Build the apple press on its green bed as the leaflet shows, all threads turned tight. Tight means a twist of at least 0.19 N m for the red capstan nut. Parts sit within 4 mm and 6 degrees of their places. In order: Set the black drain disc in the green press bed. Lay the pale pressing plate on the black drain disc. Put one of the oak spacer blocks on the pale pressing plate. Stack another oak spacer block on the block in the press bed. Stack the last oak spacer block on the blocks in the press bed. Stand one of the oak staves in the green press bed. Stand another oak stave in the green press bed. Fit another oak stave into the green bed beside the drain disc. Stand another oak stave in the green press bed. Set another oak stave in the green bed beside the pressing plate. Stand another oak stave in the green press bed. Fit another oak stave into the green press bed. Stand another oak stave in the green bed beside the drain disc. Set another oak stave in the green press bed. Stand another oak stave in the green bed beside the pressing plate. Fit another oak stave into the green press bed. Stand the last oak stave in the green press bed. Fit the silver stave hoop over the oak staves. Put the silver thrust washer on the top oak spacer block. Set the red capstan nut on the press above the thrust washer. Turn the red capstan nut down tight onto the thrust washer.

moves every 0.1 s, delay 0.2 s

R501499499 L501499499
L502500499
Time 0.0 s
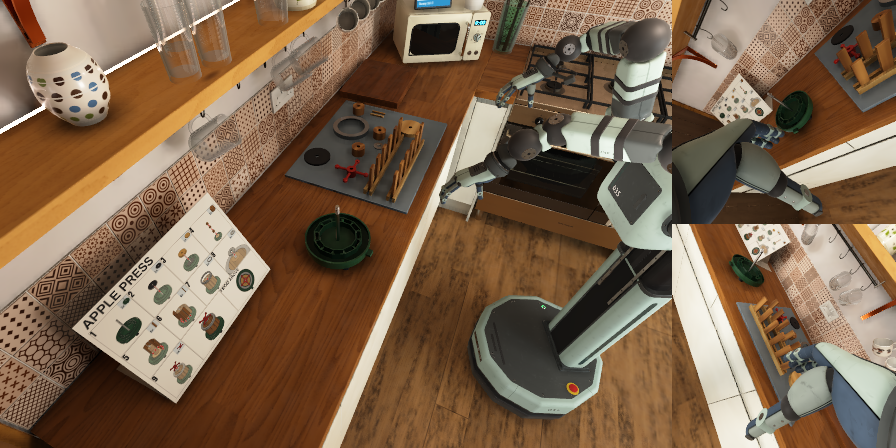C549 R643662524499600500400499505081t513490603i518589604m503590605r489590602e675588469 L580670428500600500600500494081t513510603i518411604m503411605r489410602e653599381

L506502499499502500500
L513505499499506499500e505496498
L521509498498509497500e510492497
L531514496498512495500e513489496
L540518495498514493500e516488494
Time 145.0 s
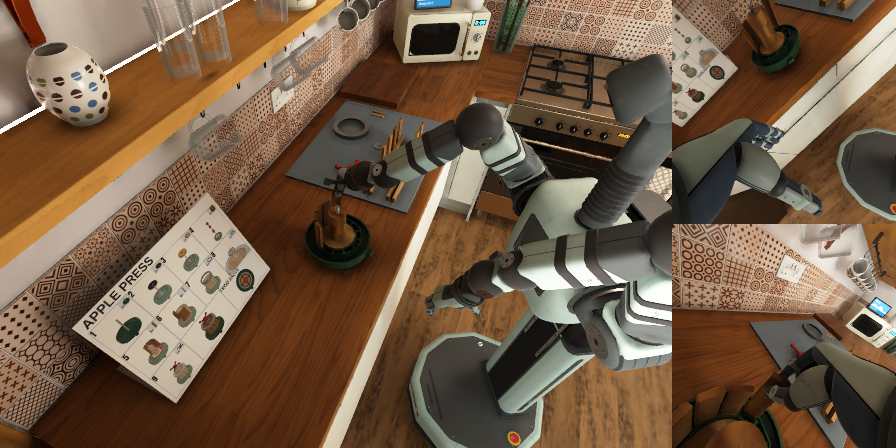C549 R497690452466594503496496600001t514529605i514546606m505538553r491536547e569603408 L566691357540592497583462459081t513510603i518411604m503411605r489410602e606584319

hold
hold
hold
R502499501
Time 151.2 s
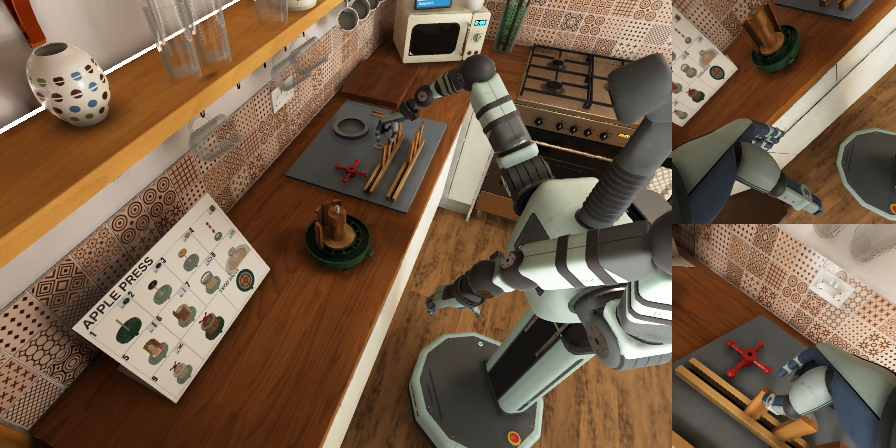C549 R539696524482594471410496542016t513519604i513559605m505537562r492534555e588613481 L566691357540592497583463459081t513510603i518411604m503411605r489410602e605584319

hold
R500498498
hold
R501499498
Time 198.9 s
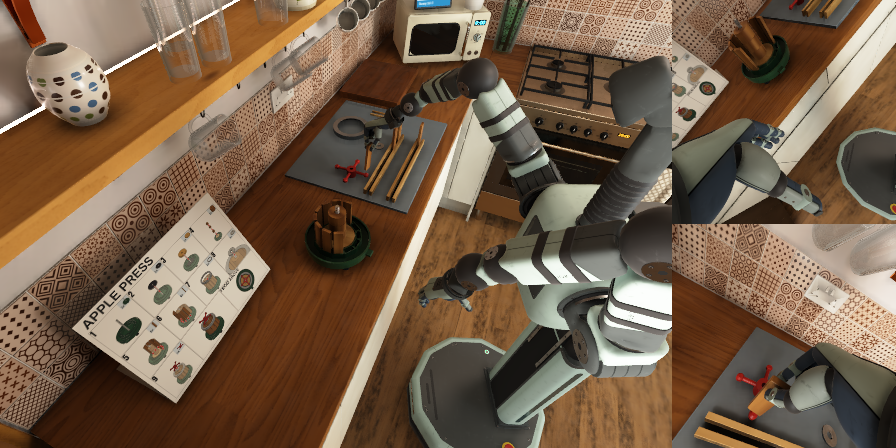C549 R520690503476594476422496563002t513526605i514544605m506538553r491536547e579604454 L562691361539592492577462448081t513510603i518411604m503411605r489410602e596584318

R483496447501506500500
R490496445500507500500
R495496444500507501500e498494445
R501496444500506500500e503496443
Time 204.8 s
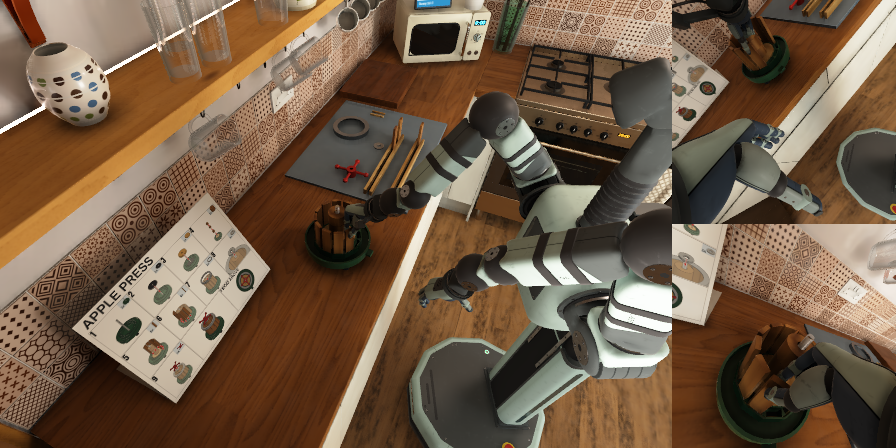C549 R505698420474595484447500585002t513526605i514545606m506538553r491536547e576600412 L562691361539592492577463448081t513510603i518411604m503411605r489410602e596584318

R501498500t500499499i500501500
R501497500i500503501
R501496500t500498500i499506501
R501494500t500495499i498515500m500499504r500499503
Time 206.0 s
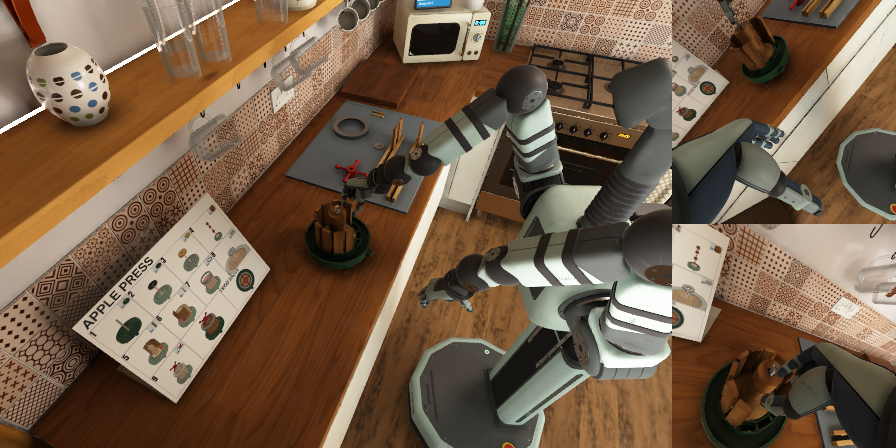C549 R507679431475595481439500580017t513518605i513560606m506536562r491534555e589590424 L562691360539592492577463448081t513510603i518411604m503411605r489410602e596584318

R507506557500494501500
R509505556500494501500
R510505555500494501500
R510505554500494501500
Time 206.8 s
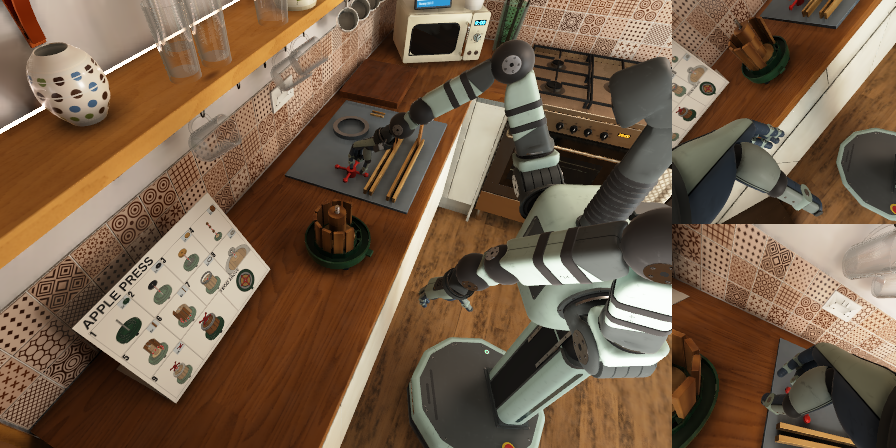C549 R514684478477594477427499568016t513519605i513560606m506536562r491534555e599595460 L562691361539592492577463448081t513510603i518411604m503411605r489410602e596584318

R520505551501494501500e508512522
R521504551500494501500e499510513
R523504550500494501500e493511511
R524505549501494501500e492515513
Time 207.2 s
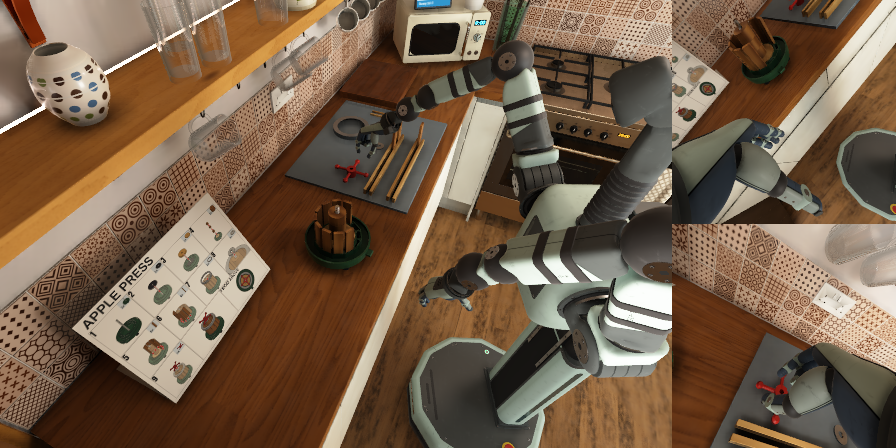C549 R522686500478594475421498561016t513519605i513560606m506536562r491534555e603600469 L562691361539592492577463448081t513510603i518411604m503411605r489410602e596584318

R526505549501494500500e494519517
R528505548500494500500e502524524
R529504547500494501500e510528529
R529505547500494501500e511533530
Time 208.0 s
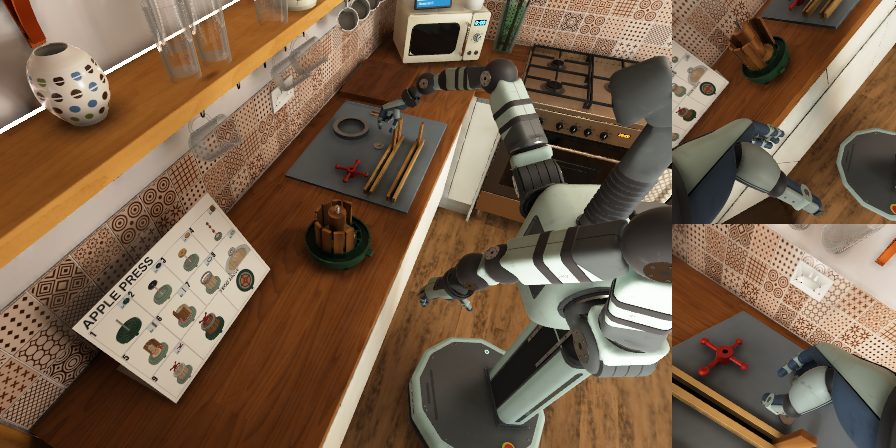C549 R544691541481594471412496547016t513519605i513560606m506536562r491534555e608623489 L562691361539592492577463448081t513510603i518411604m503411605r489410602e596584318

R517509526501497500500
R510511513
R504507503
R501501499
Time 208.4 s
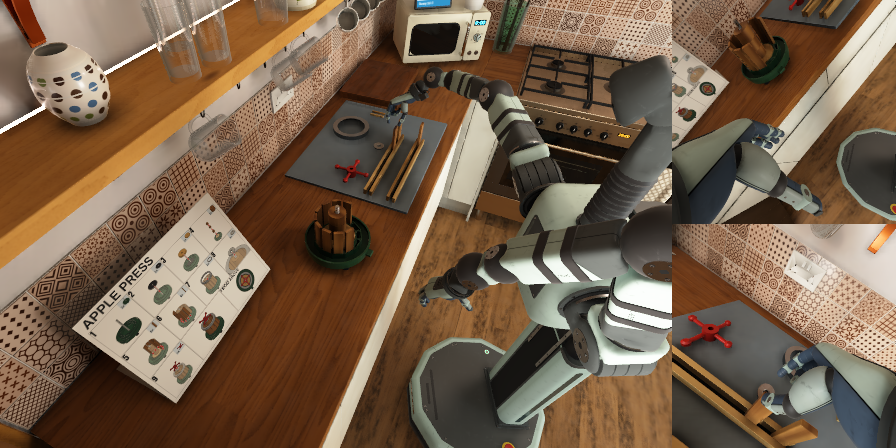C549 R551696553482594471409496542016t513519605i513560606m506536562r491534555e613640496 L562691361539592492577463448081t513510603i518411604m503411605r489410602e596584318

R501498498
hold
hold
hold
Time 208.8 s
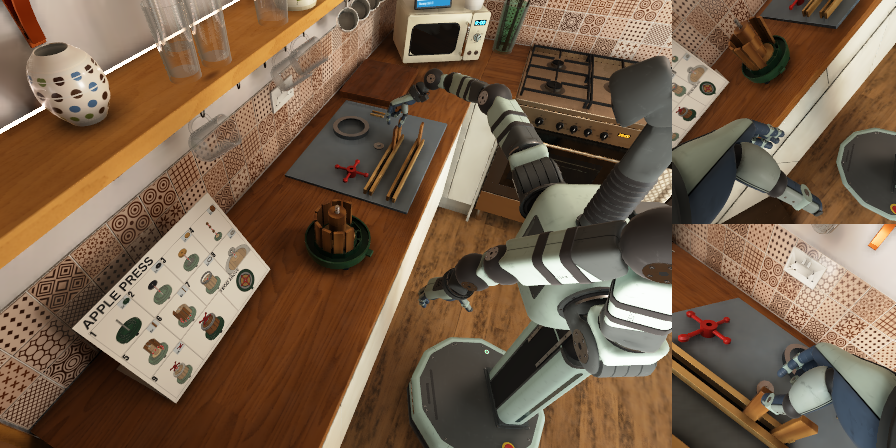C549 R551696553482594471410496542016t513519605i513560606m506536562r491534555e613641496 L562691361539592492577463448081t513510603i518411604m503411605r489410602e596584318

hold
R501498497
R501498496
hold
hold
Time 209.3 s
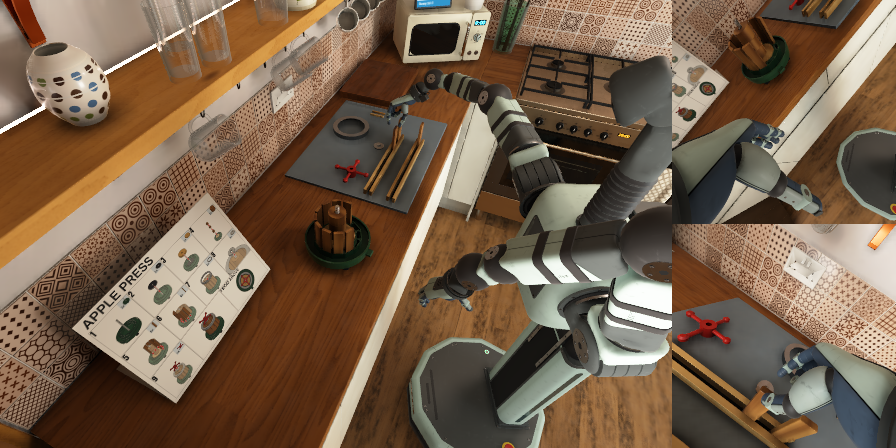C549 R551696553482594471410496543016t513519605i513560606m506536562r491534555e613640496 L562691361539592492577463448081t513510603i518411604m503411605r489410602e596584318

hold
R502507498t500504500i500495500
R502515497t500506500i500494500
R502518496i500493500
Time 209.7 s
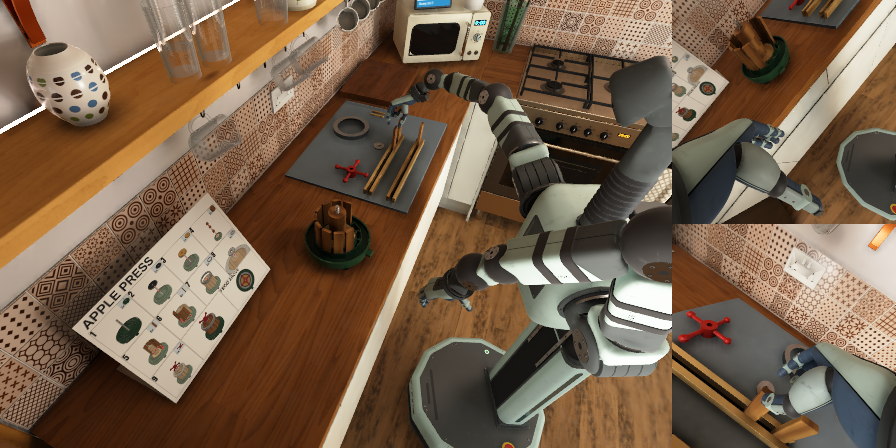C549 R551697553482594471410496542015t513520605i513559606m506536562r491534555e613641496 L562691361539592492577463448081t513510603i518411604m503411605r489410602e596584318

R503514497t499505500i500493500
R502508498t499505500i500493500
R502502498t500505500i501493500
Rt500506500i501493500
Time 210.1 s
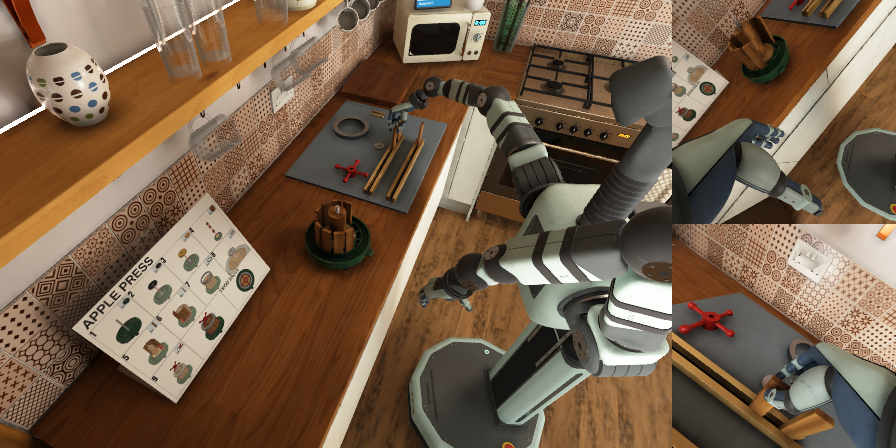C549 R552704553482594471410496543004t513526605i513550606m506536562r491534555e613643496 L562691361539592492577462448081t513510603i518411604m503411605r489410602e596584318

Rt500503499
Rt500505498i501493497m500500499
Rt501510496i502489495m500500497r500500498
Ri501491496
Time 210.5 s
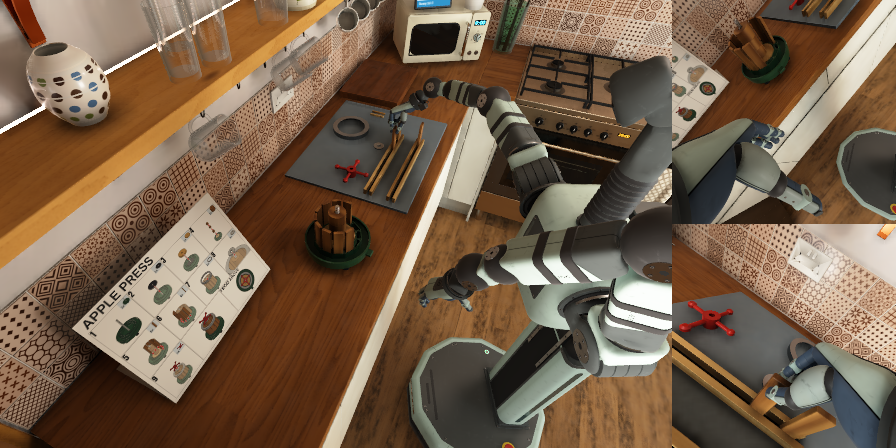C549 R552704553482594471410496543001t512528605i514547606m506536562r491534555e613643496 L562691361539592492577463448081t513510603i518411604m503411605r489410602e596584318

Rt501511497m500500497r500500497
R501496498i502491497m500500497
R501484498r500500498
R500472496
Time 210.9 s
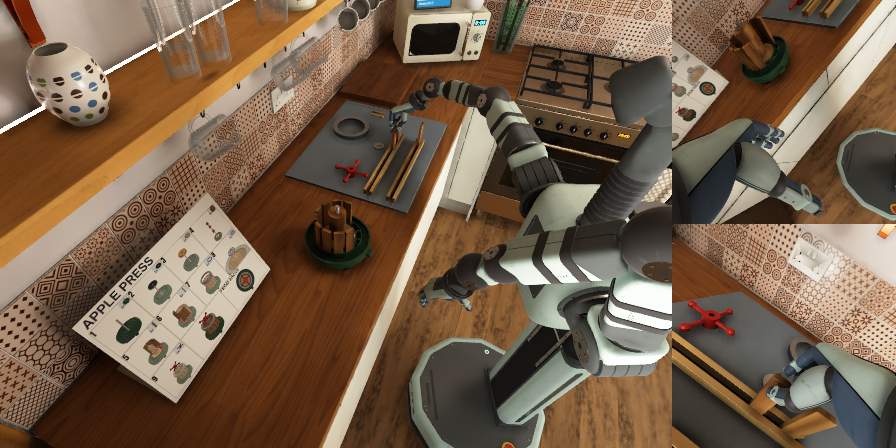C549 R552704553482594471410496543000t513529604i513547606m506536559r491534552e613643496 L562691361539592492577462448081t513510603i518411604m503411605r489410602e596584318

R496469488i501489496m500500497r500500498
R491473477
R483482464500501500500r500501498
R478491455i502490497m500500498r500501498
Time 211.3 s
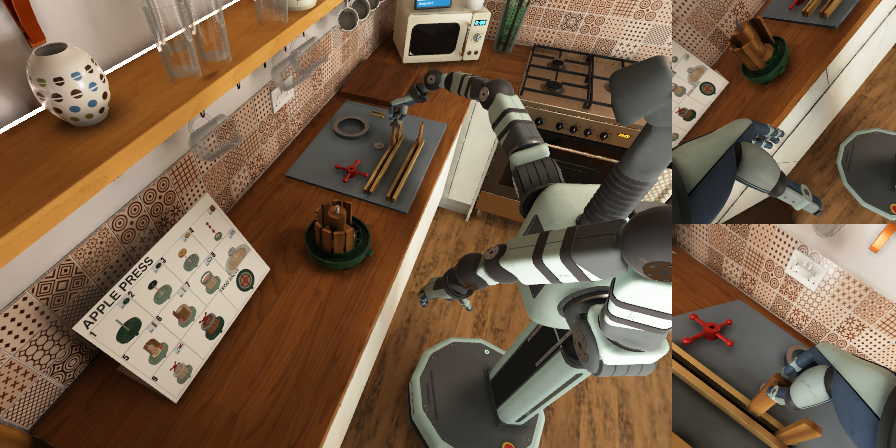C549 R549693549482594471410496542000t512529605i513547606m506537555r491534550e612632494 L562691361539592492577463448081t513510603i518411604m503411605r489410602e596584318

R476497451
R475498450
R475498450500501501500t502509497m500501499r500501498
R476498450
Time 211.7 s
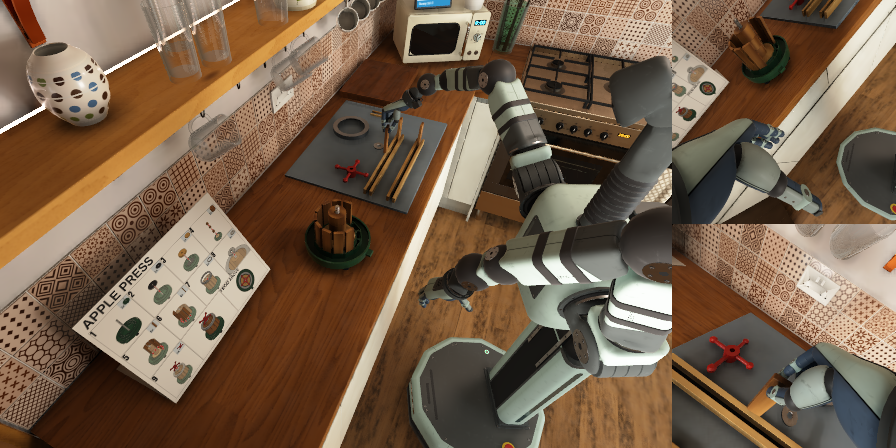C549 R539691529482594471410496543000t512529605i514547606m506537554r491535548e602615483 L562691361539592492577462448081t513510603i518411604m503411605r489410602e596584318

R478498449
R479497448
R481497447499501500500
R483497447
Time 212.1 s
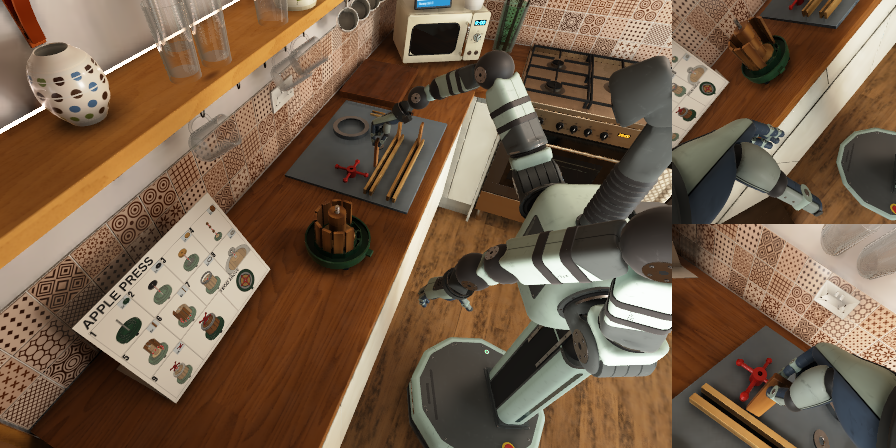C549 R529691509481594472410495544001t513529604i514547606m506538553r491536547e595605471 L562691361539592492577462448081t513510603i518411604m503411605r489410602e596584318

R486497446
R488497445500500500500
R491497445
R493498445500501500500
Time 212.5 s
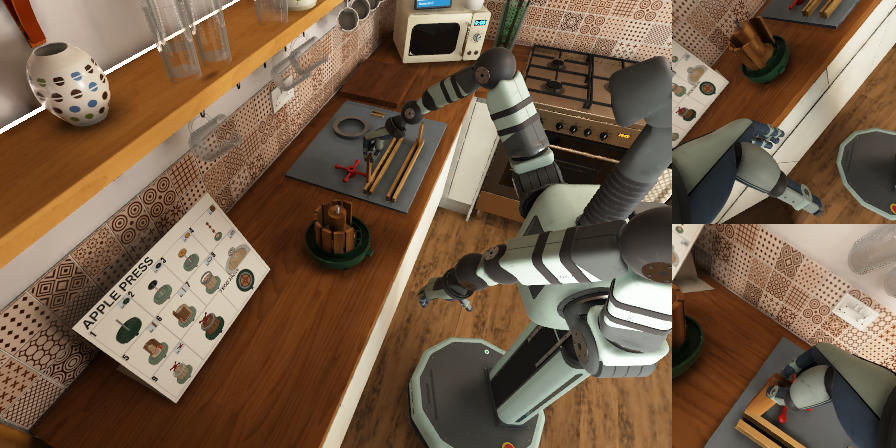C549 R522690487481594471411496545001t513529604i514547606m506538553r491536547e590598457 L562691361539592492577462448081t513510603i518411604m503411605r489410602e596584318

R495498444
R497497444
R498497444
R499498444500501500500
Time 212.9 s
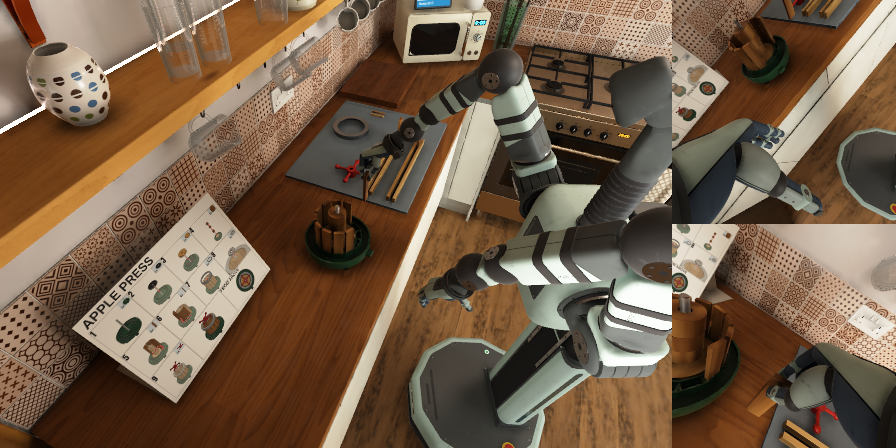C549 R519690464481594471411496546001t513529604i514547606m506538553r491536547e587593442 L562691361539592492577462448081t513510603i518411604m503411605r489410602e596584318

R499498444
R499498445
R495499449
R492500455500501500500
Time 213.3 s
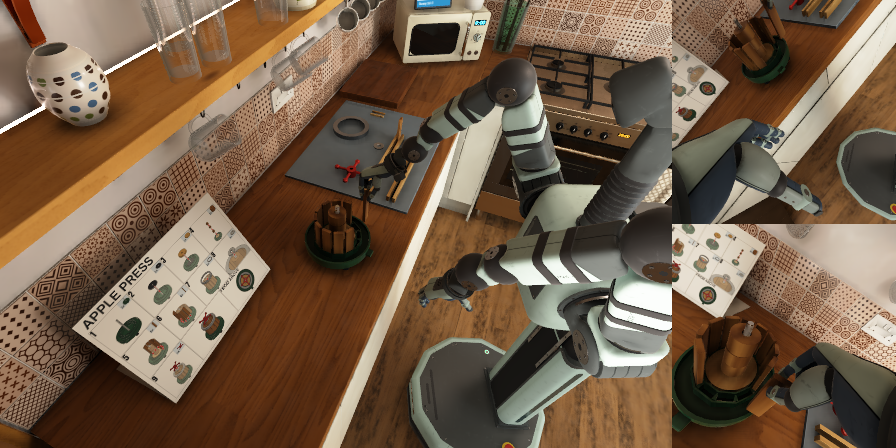C549 R518689441481594472411496546001t513529604i514547606m506538553r491536547e587591423 L562691361539592492577462448081t513510603i518411604m503411605r489410602e596584318

R489501467t503510497e499504477
R490501479e498502494
R494501490e498501502
Re498500502
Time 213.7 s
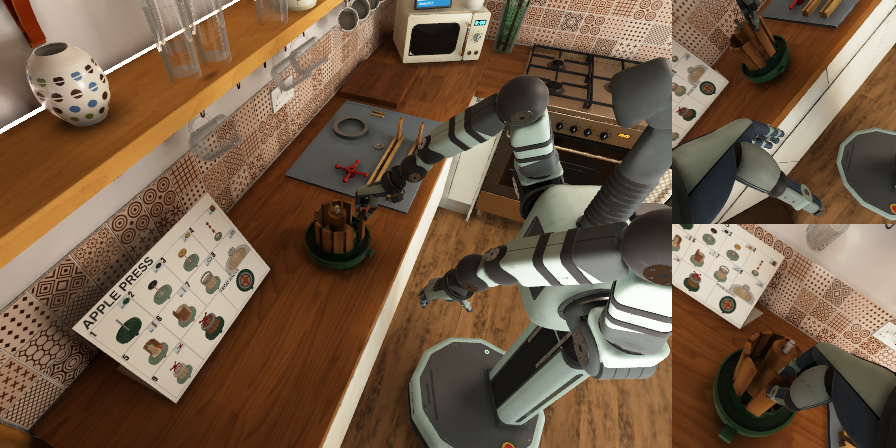C549 R514690426481594472412496547001t514529605i514547606m506538553r491536547e587592413 L562691360539592492577463448081t513510603i518411604m503411605r489410602e596584318

hold
hold
R502499500
hold
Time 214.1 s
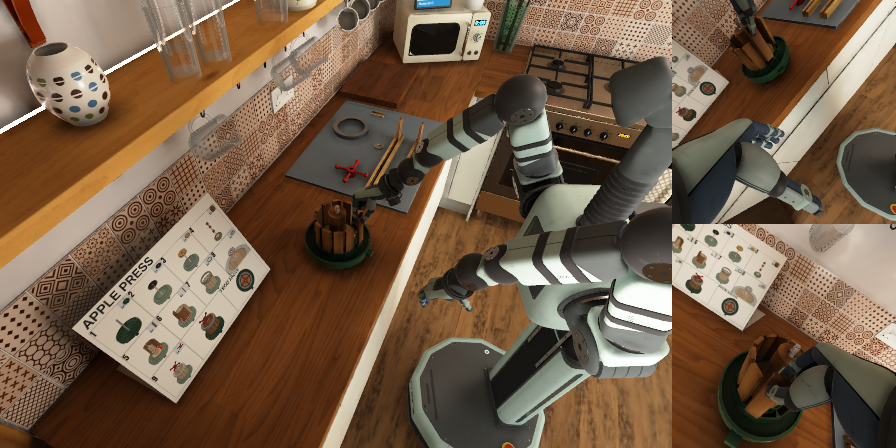C549 R513690425481594472412496547001t514529605i514547606m506538553r491536547e587592413 L562691361539592492577463448081t513510603i518411604m503411605r489410602e596584318

hold
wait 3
R501500501
R501500502
hold
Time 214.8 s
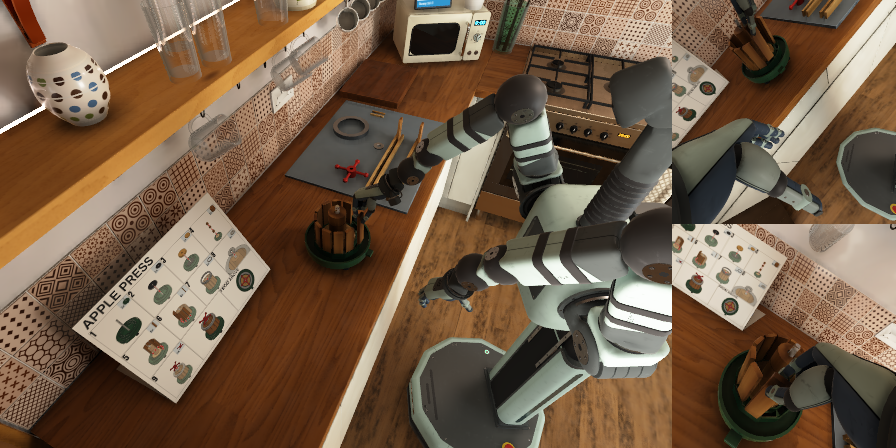C549 R513690425481594472412496547001t514529605i514547606m506538553r491536547e587592413 L562691361539592492577463448081t513510603i518411604m503411605r489410602e596584318

hold
hold
R500499500
R498500500
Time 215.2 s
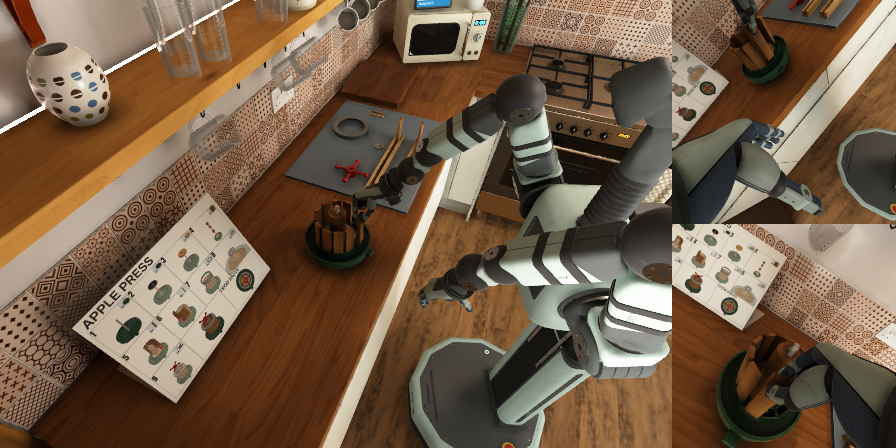C549 R513690426481594472412496547001t514529605i514547606m506538553r491536547e586592414 L562691361539592492577463448081t513510603i518411604m503411605r489410602e596584318

R497500501500500499500
R496500501
R495500502500501499500
R496501502500501499500
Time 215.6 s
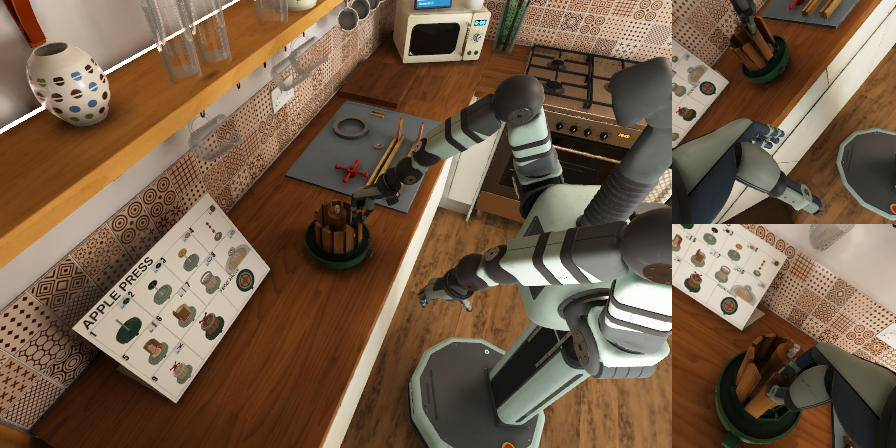C549 R512690426482594472412497547001t514529605i514547606m506538553r491536547e585592414 L562691361539592492577463448081t513510603i518411604m503411605r489410602e596584318

R497501501500501499500
R499502500
R500504499
R501505499
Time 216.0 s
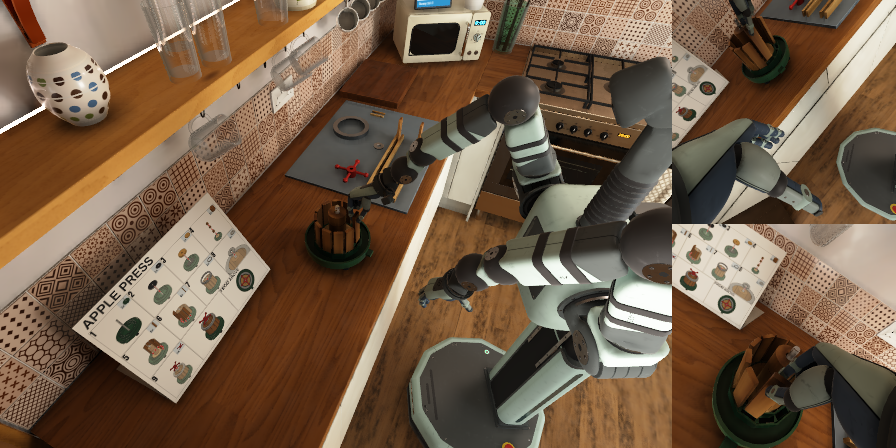C549 R510691427483594472412498548001t514529605i514547606m506538553r491536547e584593414 L562691361539592492577463448081t513510603i518411604m503411605r489410602e596584318

R501505500
R501505500
R502505500t501509497
R502505500
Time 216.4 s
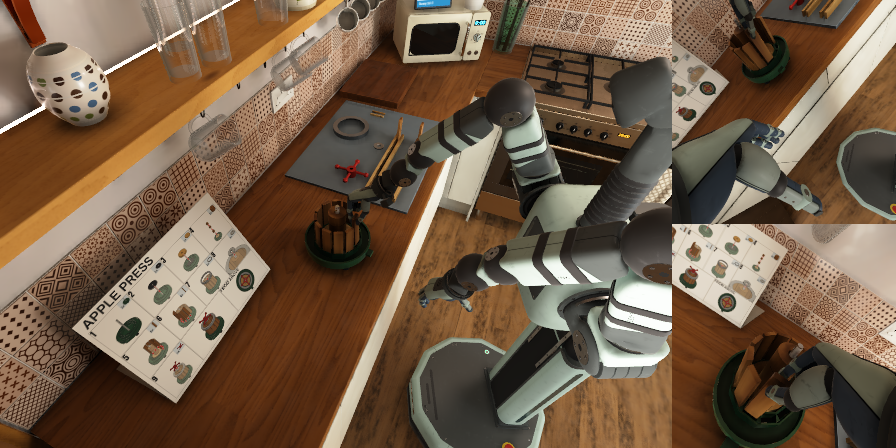C549 R510693427483594472412498548001t514529605i514547606m506538553r491536547e582594414 L562691361539592492577463448081t513510603i518411604m503411605r489410602e596584318

R501505500
R501505499
R501504499
R501504500
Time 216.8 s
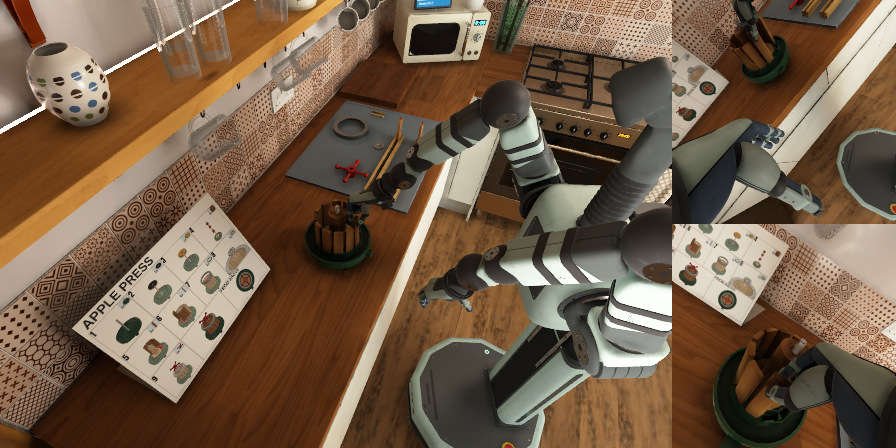C549 R510696427483594472412498548001t514529604i514547606m506538553r491536547e581596415 L562691361539592492577463448081t513510603i518411604m503411605r489410602e596584318

R501504500
hold
hold
hold
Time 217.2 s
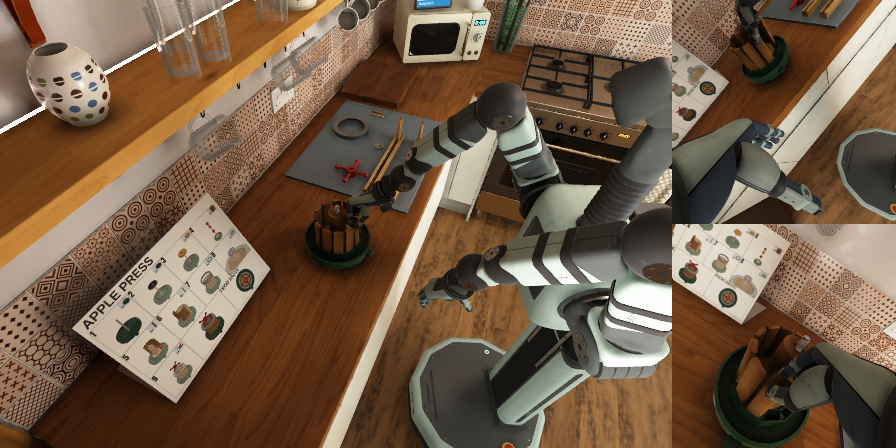C549 R510697427483594472412498548001t514529604i514547606m506538553r491536547e579596415 L562691361539592492577463448081t513510603i518411604m503411605r489410602e596584318

R501500500t500505499i500494498
Rt500501500i500499500
Rt500499500i500501500
R501499500
R501498500t500499500i500501500
R501497500i500501500
R502497500t501496500i500505500
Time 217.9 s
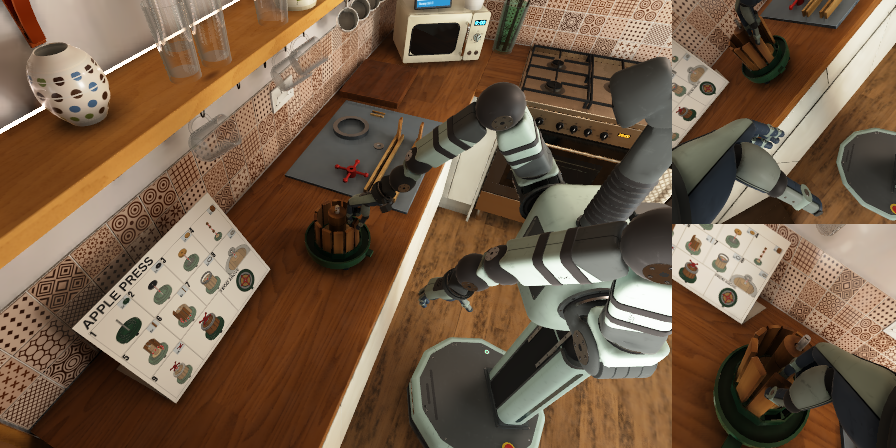C549 R510697427483594472412498548003t514527605i514548606m506538553r491536547e579596415 L562691361539592492577463448081t513510603i518411604m503411605r489410602e596584318

R502494500t500492499i499509499m500500502r500499504
R506484499t499491499i499510499m500499506r500498505
R511474499t499495500m500500505r500498507
R524477499m499500505
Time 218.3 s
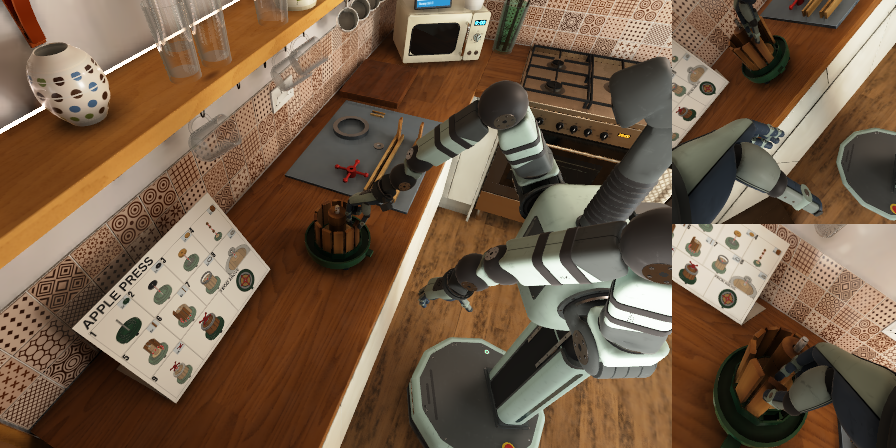C549 R511694427483594472412498548013t514520604i513555605m506537555r491535550e582595415 L562691361539592492577462448081t513510603i518411604m503411605r489410602e596584318

R535486499t500501500m499500504r500500504
R534494499m500499504
R524498500m500500502
R512500500m500500501
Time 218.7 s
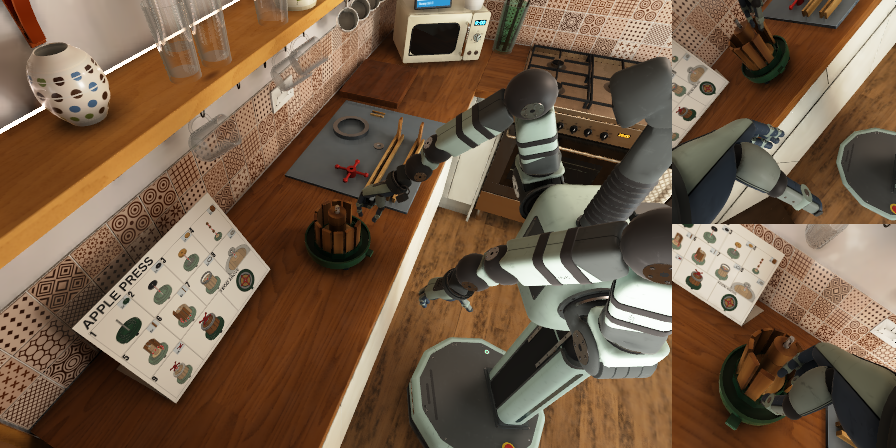C549 R522688426482594472412498548016t513519604i513559605m505536561r491534555e593588413 L562691361539592492577463448081t513510603i518411604m503411605r489410602e596584318

R504500500
hold
hold
R502499500t499500500
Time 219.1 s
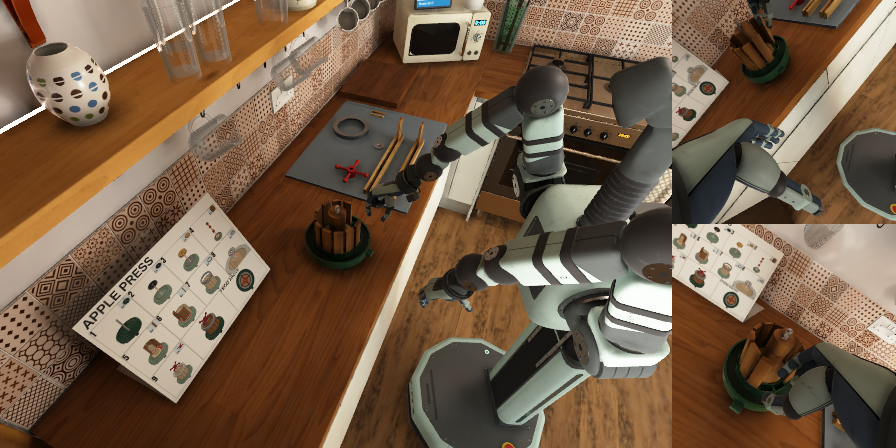C549 R525688427483594472412498548016t513519604i513559605m505536562r491534555e595588413 L562691361539592492577462448081t513510603i518411604m503411605r489410602e596584318

B499496498
B495485491
B490471481
B485458472
